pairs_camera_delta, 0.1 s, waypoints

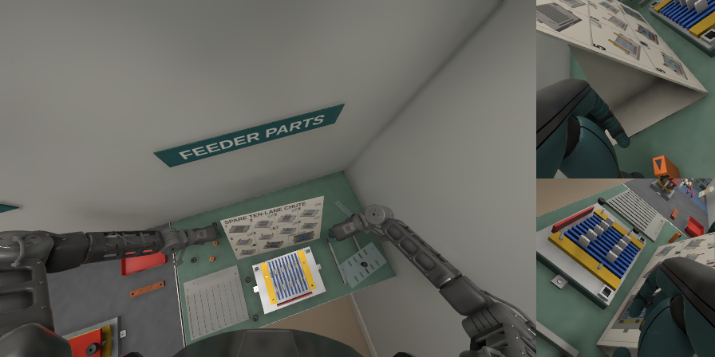R 300 250 821, 0 36 93, -92 36 -14, 21, tips 17 21 106, 17 72 107, 6 44 74, -10 41 66. L -253 277 866, 0 36 93, -94 31 -11, 17, tips 15 -24 124, 15 -69 125, 7 -43 75, -10 -41 66. Base. Head 0 69. Camera 992, 0 -36 -93

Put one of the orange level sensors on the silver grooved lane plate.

R: position x=-1 y=+2 z=+0 grip=-1 thumb thumb_x=+0 thumb_y=+0 thumb_z=+0 index index_x=+0 index_y=+0 index_z=+1 middle middle_x=+0 middle_y=+0 middle_z=+0 ring ring_x=+0 ring_y=+0 ring_z=-1 | L: position x=-4 y=+8 z=-13 rotation rx=-0.3 ry=-2.8 rz=-6.9 grip=+1 thumb thumb_x=+0 thumb_y=+0 thumb_z=+0 index index_x=+0 index_y=+0 index_z=+0 middle middle_x=+0 middle_y=+0 middle_z=+0 ring ring_x=+0 ring_y=+0 ring_z=+0 | base forward=+0 left=+0 turn_left=+0.0 | head pan=+0.1 tilt=-0.2
